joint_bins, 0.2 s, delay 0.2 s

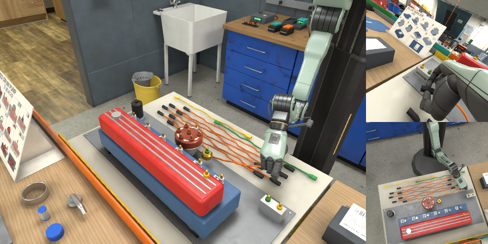R joints -40 17 111 10 -85 3, 490 436 880, -3 20 -98, 72 68 11, 1, tips 23 41 127, 25 69 130, 8 53 76, -13 50 68. Torso joints 568. Base. Camera 982 1008 1618, -20 -78 -59, -97 25 -1

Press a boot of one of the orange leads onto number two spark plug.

135 131 133 127 136 78 0 129 129 127 128 127 127 128 128 128 128 128 128 128 128 128 128
